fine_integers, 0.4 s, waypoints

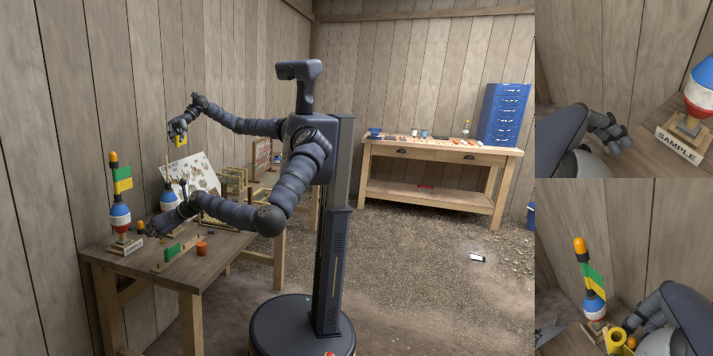R 577 -136 1182, -3 60 -80, 100 1 -2, 6, tips 15 31 124, 16 59 125, 7 45 63, -10 42 56, -22 41 51. L 619 154 893, 31 -56 -77, -87 -49 0, 41, tips 15 -19 125, 23 -75 126, 6 -75 125, -10 -40 66, -21 -39 59. Base. Camera 376 1264 1428, -14 -95 -29, -99 14 2
57729,-13646,118221,-18395,-18454,-5875,579,1504,3133,12407,1568,5899,12511,677,4524,6264,-1003,4202,5618,-2170,4143,5072,61851,15394,89282,23067,-13386,8317,4056,1517,-1945,12484,2333,-7518,12564,631,-7484,12528,-967,-3994,6578,-2124,-3864,5913,0,0,0

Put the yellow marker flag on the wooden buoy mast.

61766,-13883,116758,-18448,-18451,-5938,0,1719,5113,11733,1901,3955,11734,673,4532,6265,-961,4087,5717,-2131,4145,5065,61815,15386,89309,23061,-13389,8321,4057,1525,-1923,12485,2330,-7522,12562,627,-7454,12604,-968,-3994,6581,-2103,-3866,5925,0,-1,-8
